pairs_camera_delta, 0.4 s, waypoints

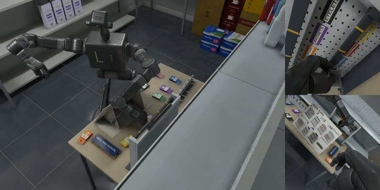R -630 -126 1429, 7 72 69, 91 24 -34, 30, tips 15 37 124, 21 83 125, 0 83 126, -9 33 67, -19 34 61. L 3 176 1357, 31 46 83, -83 -31 47, 10, tips 19 -59 116, 22 -85 126, 4 -82 127, -9 -33 67, -20 -34 60. Base. Camera 1279, 0 -70 -71

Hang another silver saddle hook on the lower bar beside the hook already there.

R: position x=+0 y=+0 z=+0 rotation rx=+0.0 ry=+0.0 rz=+0.0 grip=-1 thumb thumb_x=+0 thumb_y=+1 thumb_z=+0 index index_x=+2 index_y=+0 index_z=+0 middle middle_x=+0 middle_y=+0 middle_z=+0 ring ring_x=+0 ring_y=+0 ring_z=+1 little little_x=+1 little_y=+0 little_z=+0 | L: position x=+34 y=-12 z=-9 rotation rx=+9.5 ry=+14.9 rz=+1.0 grip=-10 thumb thumb_x=+1 thumb_y=-14 thumb_z=-10 index index_x=+0 index_y=+9 index_z=+0 middle middle_x=+0 middle_y=+7 middle_z=-1 ring ring_x=+0 ring_y=+0 ring_z=+0 little little_x=+1 little_y=+0 little_z=+0 | base forward=-1 left=+0 turn_left=+0.0
